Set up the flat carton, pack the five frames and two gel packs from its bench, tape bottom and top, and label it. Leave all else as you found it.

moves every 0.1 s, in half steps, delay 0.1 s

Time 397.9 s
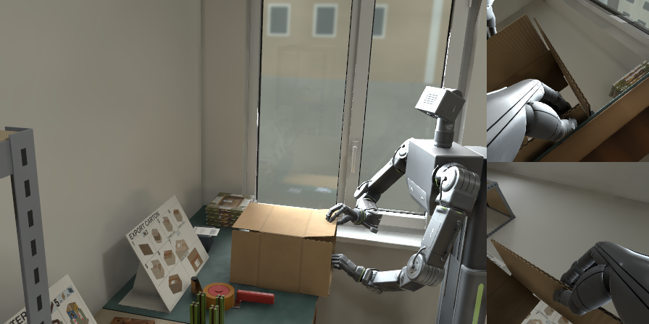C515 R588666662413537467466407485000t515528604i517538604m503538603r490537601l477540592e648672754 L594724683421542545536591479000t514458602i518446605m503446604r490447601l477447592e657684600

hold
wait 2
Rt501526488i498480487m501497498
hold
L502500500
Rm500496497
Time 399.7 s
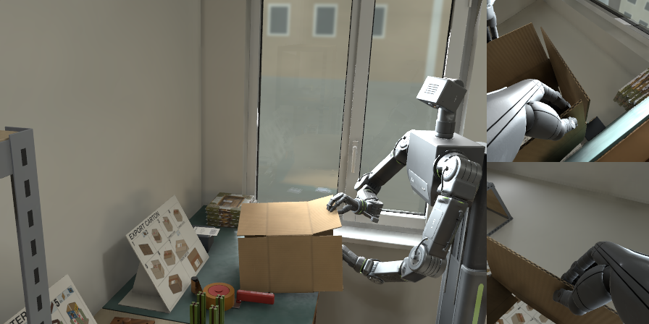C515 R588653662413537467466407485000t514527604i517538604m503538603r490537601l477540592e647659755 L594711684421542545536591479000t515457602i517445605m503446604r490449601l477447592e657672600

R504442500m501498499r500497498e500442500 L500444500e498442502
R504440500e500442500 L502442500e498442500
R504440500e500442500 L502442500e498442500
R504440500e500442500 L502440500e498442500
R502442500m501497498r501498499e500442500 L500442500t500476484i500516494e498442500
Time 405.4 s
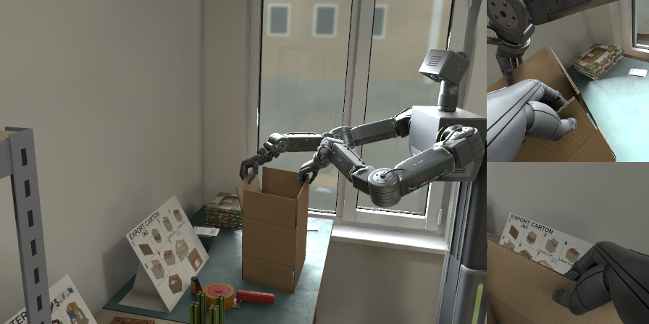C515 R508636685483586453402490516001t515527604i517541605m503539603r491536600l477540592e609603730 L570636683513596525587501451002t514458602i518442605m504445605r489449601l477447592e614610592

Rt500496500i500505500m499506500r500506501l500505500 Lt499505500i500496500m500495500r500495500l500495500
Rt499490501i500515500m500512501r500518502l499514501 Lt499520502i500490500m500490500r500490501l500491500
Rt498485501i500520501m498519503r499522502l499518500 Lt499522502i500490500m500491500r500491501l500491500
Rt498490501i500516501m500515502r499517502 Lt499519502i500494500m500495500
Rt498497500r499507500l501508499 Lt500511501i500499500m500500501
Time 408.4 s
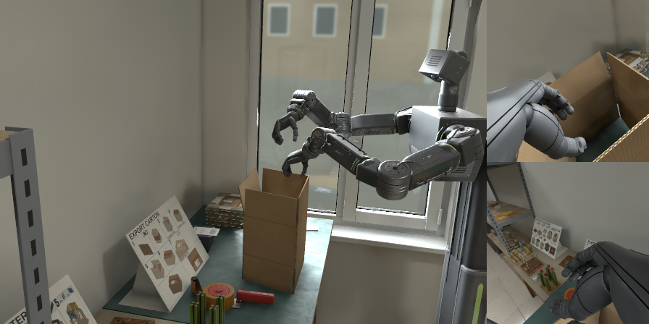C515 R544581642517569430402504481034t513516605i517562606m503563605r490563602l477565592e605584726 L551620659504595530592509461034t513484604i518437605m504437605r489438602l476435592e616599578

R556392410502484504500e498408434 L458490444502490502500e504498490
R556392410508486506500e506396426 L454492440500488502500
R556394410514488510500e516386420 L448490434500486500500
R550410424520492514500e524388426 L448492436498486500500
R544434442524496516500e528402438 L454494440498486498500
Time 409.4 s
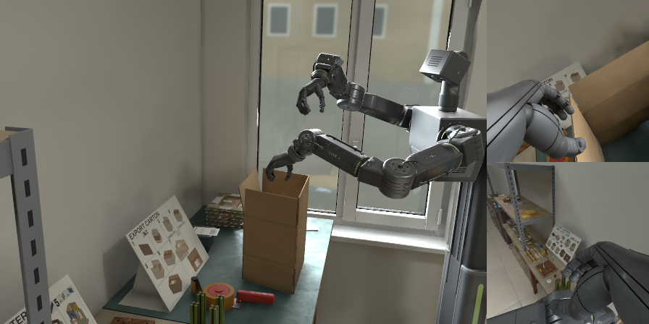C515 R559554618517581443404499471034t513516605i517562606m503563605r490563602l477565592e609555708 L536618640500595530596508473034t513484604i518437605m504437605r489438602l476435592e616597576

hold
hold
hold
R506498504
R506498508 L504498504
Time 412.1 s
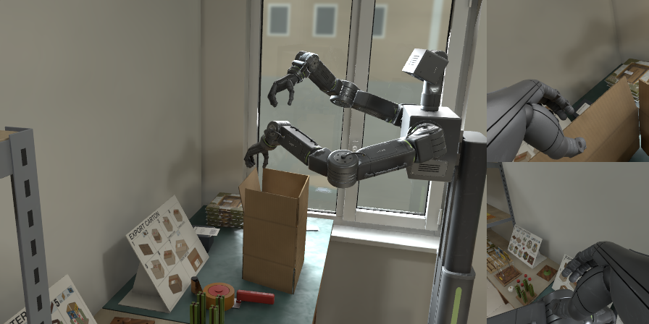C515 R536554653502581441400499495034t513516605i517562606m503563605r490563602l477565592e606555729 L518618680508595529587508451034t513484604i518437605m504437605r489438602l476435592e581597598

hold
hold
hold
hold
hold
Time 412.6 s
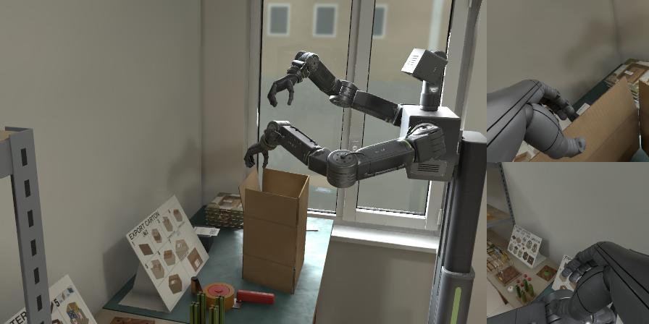C515 R537554653502581441400499495034t513516605i517562606m503563605r490563602l477565592e606555729 L519618679507595529587508451034t513484604i518437605m504437605r489438602l476435592e581597598

hold
R514518502512506502500 L486500488498494498500
R526538502524510504500e506486510 L468504472496488494500
R538570510534516506500e512480530 L456508464494484492500
R546594524536520504500e518472544 L454510462494482492500
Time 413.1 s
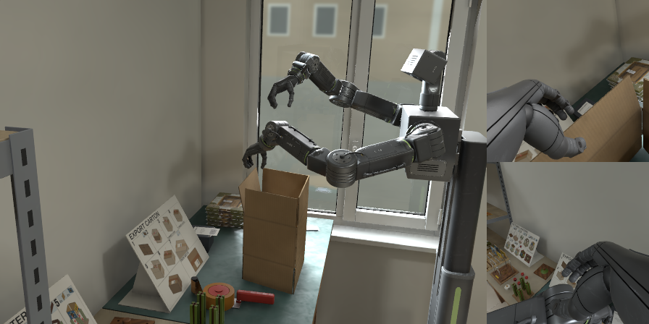C515 R538558653499584447400498498034t513516605i517562606m503563605r490563602l477565592e607553731 L515618677508596528588506454034t513484604i518437605m504437605r489438602l476435592e581596599

R550614538532522502500e518482554 L458510468494484492500
R552622546528522500500e514496554 L464512474494484492500
R554626548522520498500e508512550 L470512478494486492500
R554626548518518498500e504522544 L476512480494486492500
R554626546516518496500e506514536 L478512482494488494500
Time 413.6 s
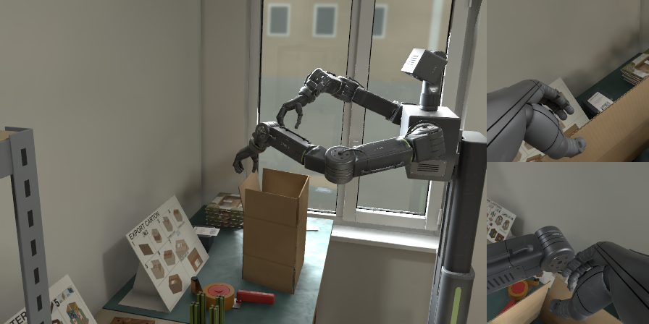C515 R546580661491593465401495512034t513516605i517562606m503563605r490563602l477565592e610552741 L507621671511596526593499463034t513484604i518437605m504437605r489438602l476435592e580594602

R554626544514516496500e508508532 L480510484496488494500
R554626544512516496500e506512528 L482510484496488494500
R556624546510516496500e502520524 L484512484496490494500
R556624546510516496500e502512516 L486512486496490494500
R554622544508516494500e498516510 L486512488496490494500
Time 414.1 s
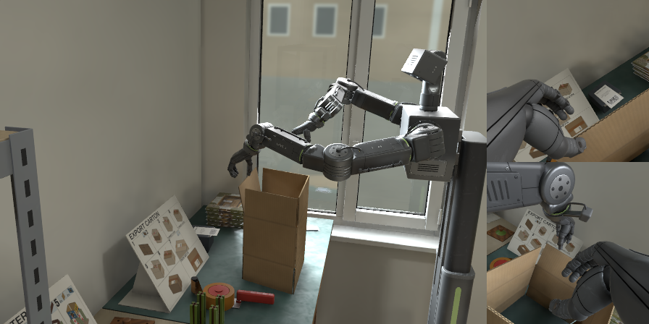C515 R556605670489596474403495523034t513516605i517562606m503563605r490563602l477565592e611555747 L503623667514596524595493471034t513484604i518437605m504437605r489438602l476435592e579593605

R546606538508514496500e496518506 L488508488496492494500
R538584530506510496500e494524504 L490506490496494496500
R526554520504506498500 L494502494498496498500
hold
L502500500
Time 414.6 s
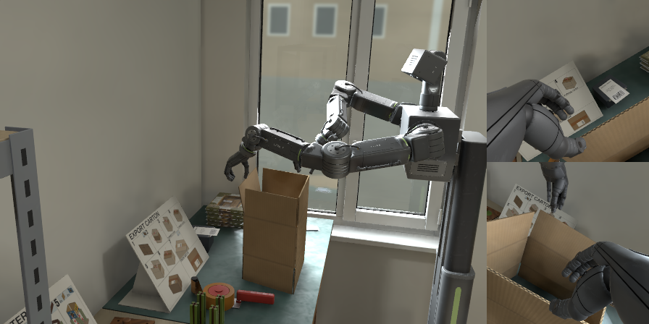C515 R563623676490597478405496530034t513516605i517562606m503563605r490563602l477565592e611558748 L500625665516596523596490475034t513484604i518437605m504437605r489438602l476435592e578592608

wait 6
R502498500
hold
hold
R502500502
hold
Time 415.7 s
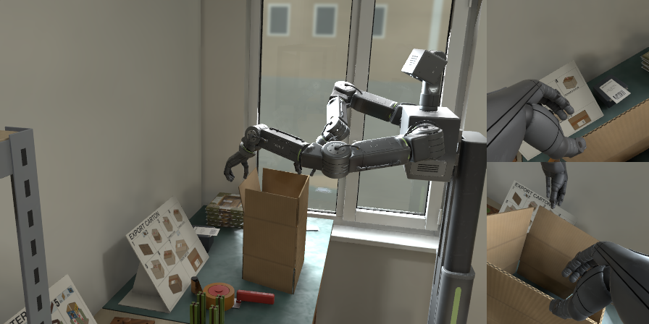C515 R564624676490597479405497530034t513516605i517562606m503563605r490563602l477565592e610558748 L500625665516596523596490476034t513484604i518437605m504437605r489438602l476435592e578592608

hold
R508500504502498506500e502492502 L510494504500498504500
R514502506502498510500e504486502 L516494508500496506500
R514516506502496512500e500496498 L520510506500496506500
R512532504 L520528504
R506548502 L518544500
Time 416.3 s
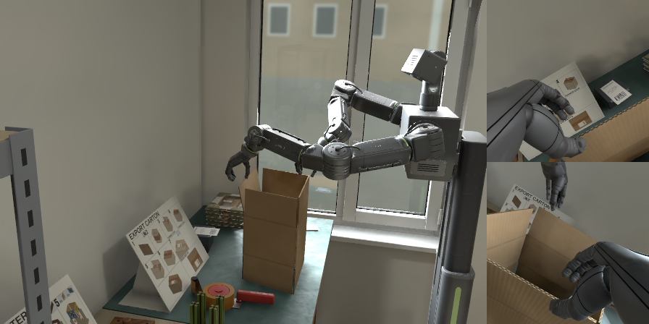C515 R565626677485597480404491528034t513516605i517562606m503563605r490563602l477565592e611557748 L502626666513596523597492477034t513484604i518437605m504437605r489438602l476435592e579594605

R504554502 L516552500
R502550502 L512546500
R502538502 L512538500
R504524502 L510522500
L508512500
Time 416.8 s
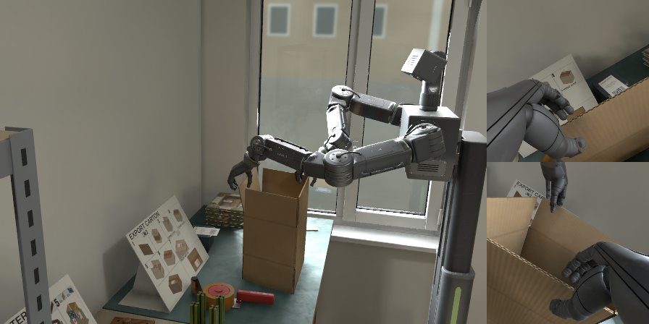C515 R565635677485597480404491528034t513516605i517562606m503563605r490563602l477565592e609563747 L504635666513596523597492477034t513484604i518437605m504437605r489438602l476435592e580598603

hold
hold
hold
Rt500503500i500496500m500498500r500498500l500497500 Lt500498500i500503500m500502500r500503500l500502500
Rt500505500i500494500m500495500r500496500l500494500 Lt500496500i500505500m500504500r500505500l500504500
Rt500505500i500494500r500496500 Lt500496500i500505500r500505500
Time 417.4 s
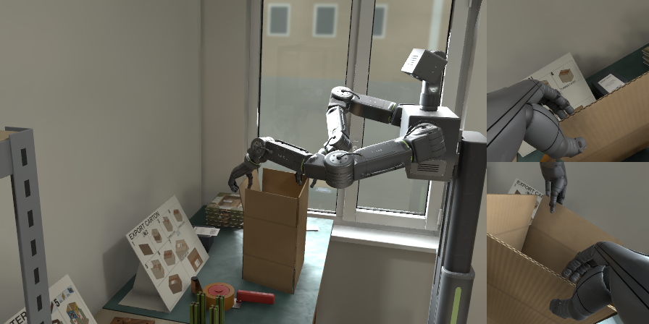C515 R565636677485597480404491528030t513518605i517559606m503561605r490561602l477562592e608564747 L504636666513596523597492477031t513483604i518440605m504439605r489440602l476436592e580599603

Rt500505500i500494500m500495500r500496500l500495500 Lt500496500i500505500m500504500r500505500l501504500
Rt500504500i500494500m500495500r500496500l500495500 Lt500496500i500505500m500504500r500505500l501505500
Rt500504500i500494500m500495500r500496500l500495500 Lt500496500i500505500m500504500r500505500l500505500
Rt500504500i500494500m500495500r500496500l500495500 Lt500496500i500505500m500504500r500506500l500505500
Rt499504500i500494500m500495500r500496500l500495500 Lt500496500i500505500m500504500r500506500l500505500
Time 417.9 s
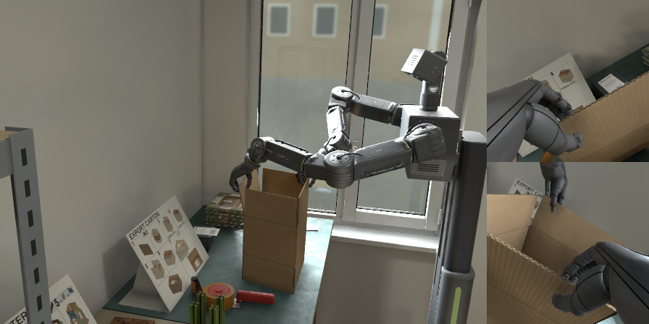C515 R565636677485597480404491528015t513524605i517550606m503553605r490555602l477554592e608564747 L504636666513596523597492477018t513477604i518447605m504445605r489448602l477443592e580599603

Rt499505500i500493500m500495500r500496500l500495500 Lt500496500i500505500m500504500r500506500l500506500
Rt500505500i500493499m500495500r500496500l500495500 Lt500496500i500505500m500504500r500506500l500506500
Rt500505500m500495500r500496500l500495500 Lt500496500i500506500m500504500r500506500l500506500
Rt500505500m500495500r500496500l500495500 Lt500496500i500506500m500504500r500505500l500506500
Rt500501500i500499500m500495500r500496500l500496500 Lt500495500i500505500m500504500l500506500
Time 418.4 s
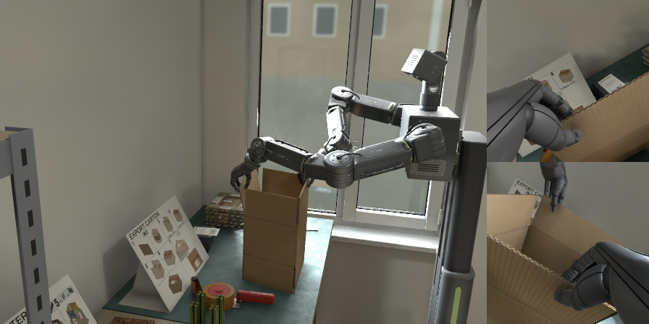C515 R565636677485597480404491528003t513529605i517543605m503546605r490549602l476547592e608564747 L504636666513596523597492477006t513471604i518455606m504451605r489456603l477452592e580599603

Rt501507498i500497499m500499499r500494500l501495500 Lt500495500m500504500r501501499
Rt502519493i499490496m501497498r500491500l501495500 Lt499500500m500504500
Rt504530485i499483492m501494496l501498499 Lm500504500
Rt504533481i498482490m501493496r501493498l501497499 Lt500492498i499506498m500500499l501502499
Rt505533482i499481491l501497499 Lt502478492i499512495m500503498r500502499
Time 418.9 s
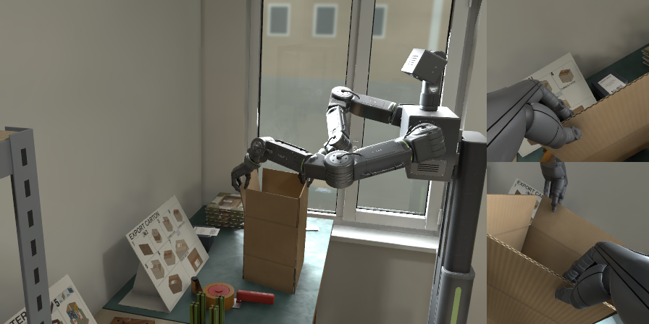C515 R565636677485597480404491528000t513532604i517542605m504543604r489543603l476544592e608564747 L504636666513596523597492477001t513471605i518457606m504456605r490456602l476456592e580599603

Rr501493497l501497499 Lt504468484i498517492m500505496r500503499
Rt504532482r501494497 Lt505466481i498519490m500506496r500504498
R502498500500502500500l502497499 Lt504466481i496520490m500507497l500502499
Lt504467482r501505498
hold
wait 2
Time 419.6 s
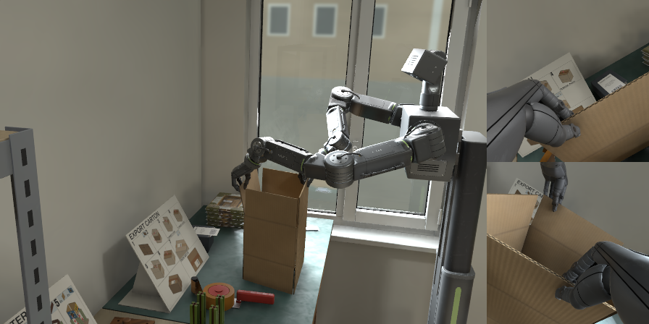C515 R565636677485597480404491528000t513532604i517542605m504543604r490543603l477543592e608564747 L504636666513596523597492477000t513468605i518458605m503457604r490457602l476456592e580599603

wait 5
Rm500495498 L504496500500498504500
R502490502 L512488496502498512500
R502484504 L522480492506498524500
R502478510500500500500e508482510 L526476484508500530500
R502476522e512482516 L524476476508500530500
R500480540e520482536 L510480462506498522500
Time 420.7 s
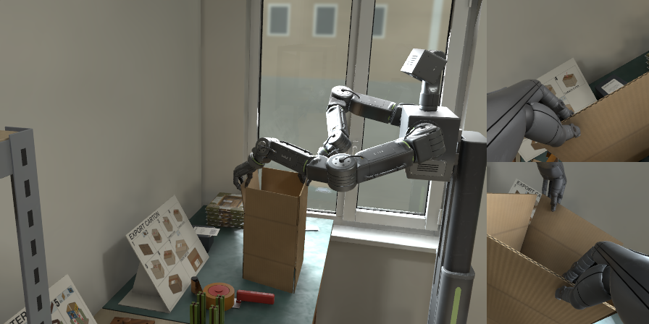C515 R565634678485597480404491527000t513532605i517541605m504543604r490543603l477544592e609562748 L506633664502597526597504478000t513468605i518458605m503457604r490457602l476456592e583601594

R498488558500500500500e526490550 L494488450504496512500
R496494572500498500500e532494560 L482494442502496506500
R494496578t505533482i498484492r501493496l501495498e536498566 L476496438502496502500i497522489m501507496
R490496580500498500500e538498562 L480498436500496502500
R488498578500498500500e538500558 L486498434500494502500
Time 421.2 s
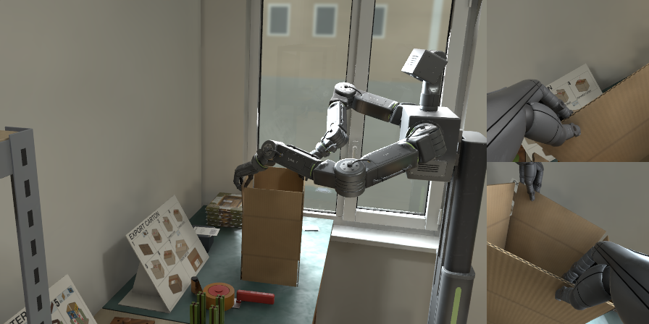C515 R563632689486597479404491525000t512531605i518540605m504543604r489543603l476545593e615560759 L503632654494596528597512480000t513468604i518457606m503458604r490458602l477458591e586601587

R482498574500498500500e536500552 L496498436
R478498574e534504548 L502496436
R472498572e530502540 L512496436
R468498570e526502532 L520496438500498500500
R470498560e520500524 L526498446
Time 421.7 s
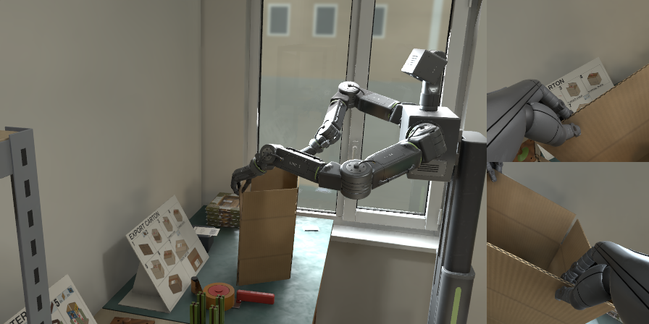C515 R559632703487597479403492523000t512531605i518540605m504542604r489543602l477544592e622560769 L503632642493596528598512482000t513468605i518457606m503458604r490458602l476458591e590600580

R474496548e514502516 L526498456
R484496530i498485492m499496498e508500510 L520498472
Re504502506
R500498510500502500500t506534482i498487493m500497499
L504498496
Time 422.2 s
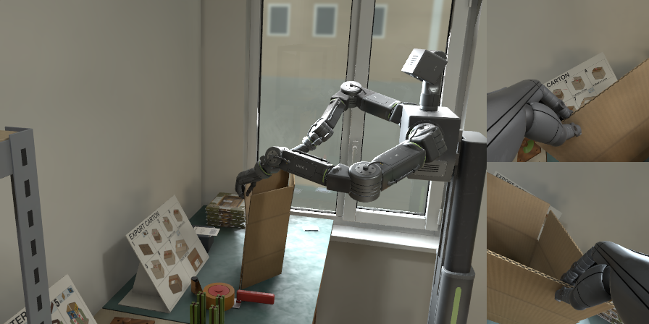C515 R554632710487597479403492523000t512530605i517539604m503542604r489544603l477545593e624560771 L506632635493596528598512482000t515468605i518457606m503458604r490459601l477458591e593600574

hold
Rm500497498 Lt501467481
Rl500494498
R506498498 L500498502
R512498488i499488494 L492498512
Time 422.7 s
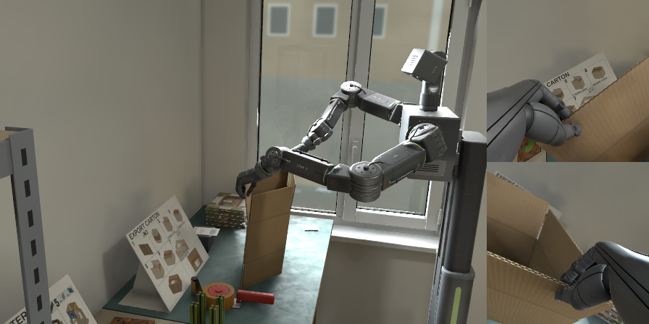C515 R554632711487597479403492522000t512530605i518539604m504542604r489544603l477545593e624560771 L506632635494596528598512482000t515468605i518457606m503458604r490459601l477458591e593600574

R520498474 L484498528
R528498456i499488494r501492496l500494498 L478498546
R532498442e476496472 L474498560
R532498432t507534481i500486493e468498460 L476498570
R526500428e464500454 L482498574
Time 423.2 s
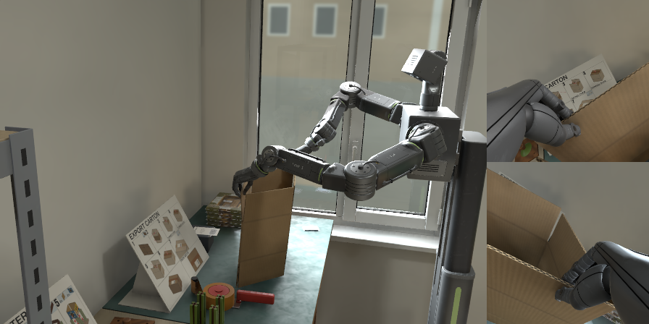C515 R558632704487597479403492523000t512530605i517540605m503542604r489543602l476544592e621560767 L502632642494596528598512482000t513467604i518457606m503458604r490458602l476458591e589600582

R520502424i499487493m500498499e462504452 L488500576t502468482m502508495l501501500
R514504426t506534482e462508450 L494504574
R508510436r502492496e464512450 L500512566
R502516452e470516458 L506516552m498505497
R500516472e480514472 L506516532
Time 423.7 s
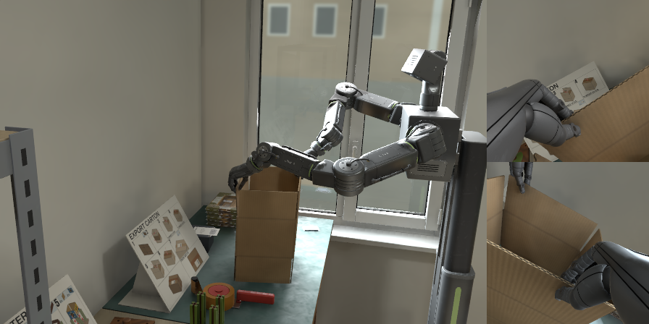C515 R561633690487597479403492523000t513531605i518541605m503543604r489542602l476543592e614561758 L499633655494596528598512482000t513468604i518458606m507458604r490458602l477457592e584601592

R502514486498502502500 L506512518
R504508496 L506508508500498502500m500507496l501502499
hold
L504500500
hold
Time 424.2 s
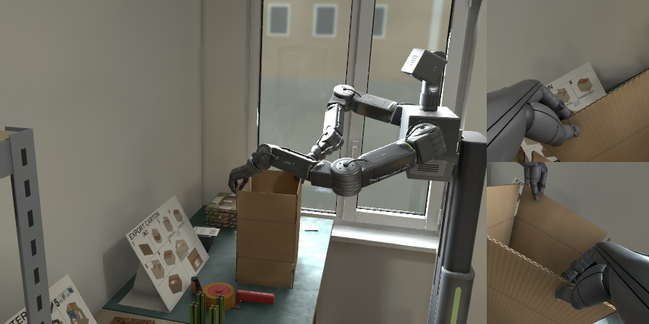C515 R560635687487597479403492523000t513531605i518541605m503543604r489542602l476543592e613563756 L500635658493596528598512482000t513468604i518458606m503457604r490457602l477457592e584602593

hold
R502500500t504527487i498488494r502494497l500497499 Lt501473487i498517492m501506497r500503498
Rt501511496i499495498m500499499r501498499l501499500 Lt500489497i499507498m500502499r500501499l500501500
Rt500499500i501500500m500501500r500501500l500501500 Lt500501500i500499500m500499500r500499500l500499500
Rt500499500i501501500m500501500r499501500l500502500 Lt500501500
R502500500500500500500t500499500i501502500m500502500r499502500 Lt500501499i500498500m500498500r500498500l500498500
Rt500499500i500503500m500503500r500502500l500502500 Lt500502500i500498500m500498500r500497500l500498500
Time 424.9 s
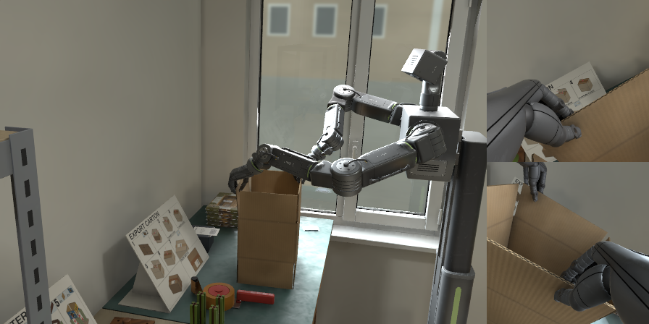C515 R560636687486597479403491523002t513528605i519542605m503544604r489544602l476545592e613563756 L500635658493596528598512483002t513470605i518455606m503456604r490456602l477456592e584602593

Rt500496500i500507500m500506501r500506500l500505500 Lt500504500i500495500m500494500r500494500l500494500
Rt500491500i500514501m500511501r500512500l500514499 L504498502t500510499i500486499m500489500r500490500l499489500
Rt500492499i499513500m500511501r500509500 Lt500508500i500486500m500488501r500492500l500491500
Rt500496499r500508500l500509499 Li500491499m500492501r500491500l499491500
Rr500504500l500504500 Li500498500l501494500
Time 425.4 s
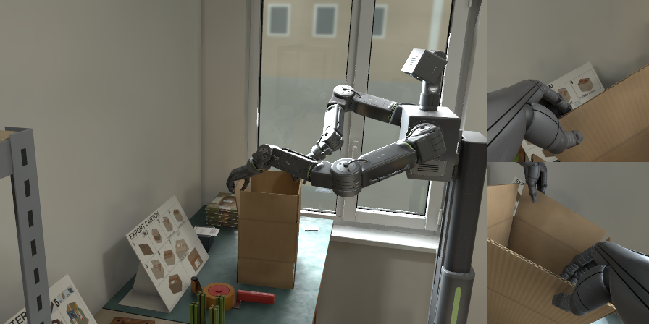C515 R560636687487597479403492523022t512521605i518556605m503555605r489554602l476558592e613563756 L500635658493596528598512483023t513478604i518442606m503444605r489446602l476445592e584602593

hold
hold
hold
hold
R504486500t500495500i500506500m500506500r501506500l501505500 L504484502t500499500i500501500m500501500r500501500l500501500
R504470500t500489500i500511500m500512500r501510500l501511500 L504470502
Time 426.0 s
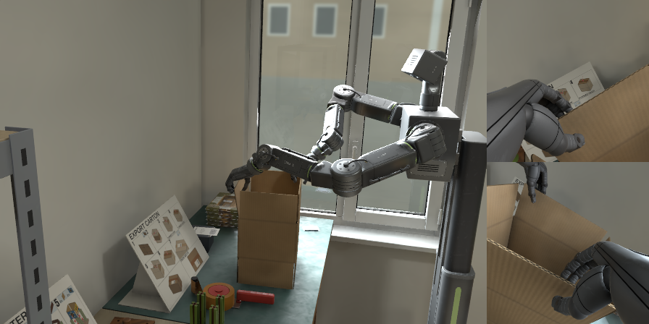C515 R560635687487597479403492523026t512520604i518559605m503558605r489559602l477561592e613563756 L500635658493596528598512483024t513479605i518442606m503443605r489442602l477440592e584602593

R502446502t500484500i500516500m500516500r501513500l500515500 L504446500
R500428506498500504500t500482500i500518500m500517500r500517500l500514498e520458510 L508428500498502498500e490464502
R484424526490494516500t500481500i500518500m500518500r500518500l500513496 L526422504496514494500e490458496
R466428550482488530500t500483499i500516499m500517500r500518500l500510496 L548430508492526490500
R452434578476478544500l500509496 L568442514490536486500
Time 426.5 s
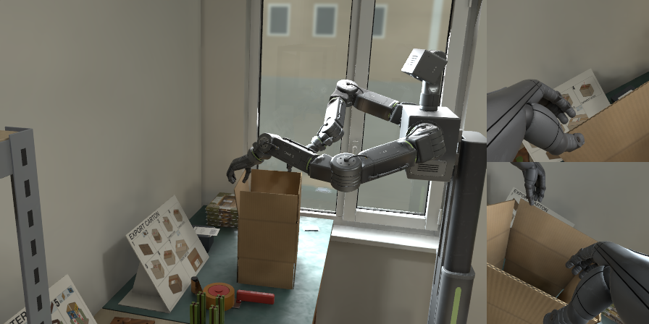C515 R558623690481595475403486521078t512495604i518585605m503584606r490583603l477582589e618558761 L503623658496596527597510478023t513479605i518443606m503443605r490443602l477441592e583596592

R448440600474466554500r500507499l499506497 L580452520486540484500
R460444614478454558500 L584462526484538484500
R477448618486446556500 L582470528484532488500
R498458616496438550500 L576478530484522492500e496476500
R516470610508432542500 L570486530486514496500e496470498
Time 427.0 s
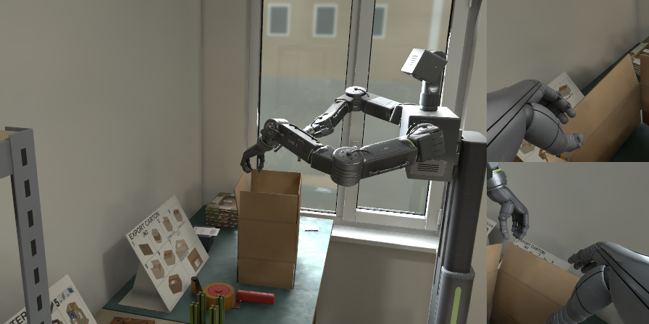C515 R549612709461579453411455497081t512489603i518589604m503590606r490590602l476588586e636568783 L518616663510598516590499456023t513479605i518443606m503443605r490443602l477441592e583592590

R532488604518430534500 L564494532486508500500e496464498
R540502596526430526500 L558502530488504504500e496468500
R540514580528438516500 L550506526488504506500e496478504
R536516562526450510500 L540508522492502506500e498486502
R526514538518468504500 L528506514e498496504
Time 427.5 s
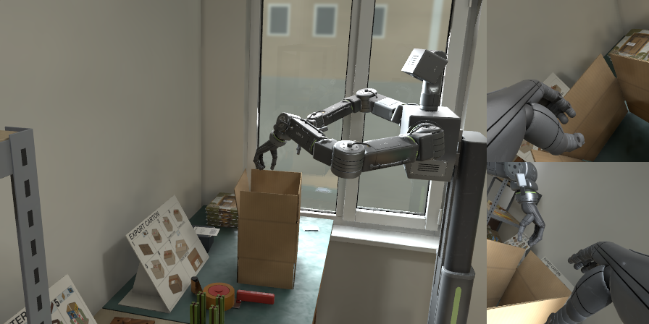C515 R555611727469580449431444454081t512489603i518589604m503590606r490590602l476588586e648568790 L528616668508599508588497453023t513479605i518443606m503443605r490443602l477441592e583587589

R516508520
hold
hold
hold
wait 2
R502498498
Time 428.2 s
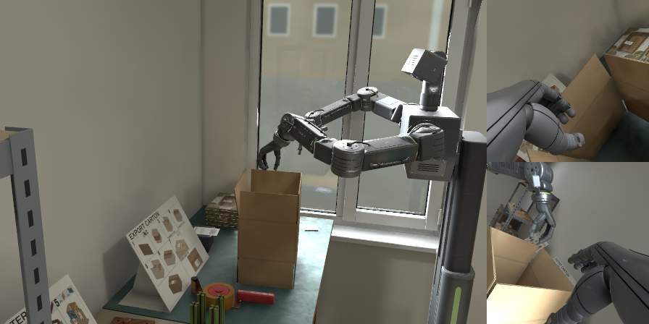C515 R557613729472582450435446447081t512489603i518589604m503590606r490590602l476588586e649568790 L530617669507600507588497453023t513479605i518443606m503443605r490443602l477441592e583586589

R500498496 L502500498
R500498494
hold
R502498496
hold
L502498498
hold
B500500501
B504500510
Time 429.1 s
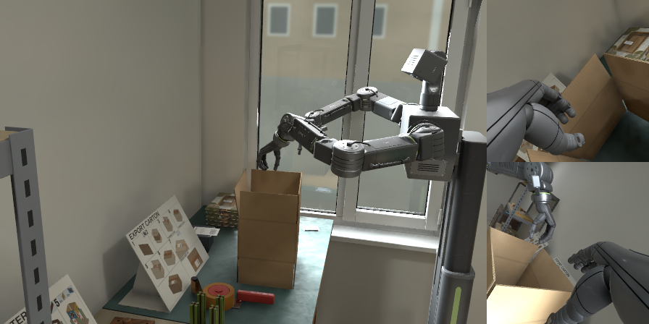C515 R556613729472582450435446447081t512489603i518589604m503590606r490590602l476588586e648568790 L530617669507600507588497453023t513479605i518443606m503443605r490443602l477441592e583587589

B510500525
B518500543
B523500556
B526501564
L498502496500500500500 B527501566
